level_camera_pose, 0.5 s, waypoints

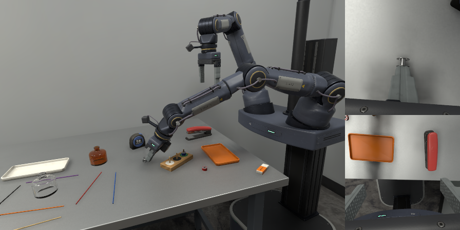R 155 110 917, 0 100 0, -38 0 92, 110. L -117 389 765, -49 84 23, 41 0 91, 0. Camera 410, -2 27 96, 100 6 0
R539527479500600500462500592110 L471597441451584523541500591000

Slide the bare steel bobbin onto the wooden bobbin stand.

L464591444445580525541500591040
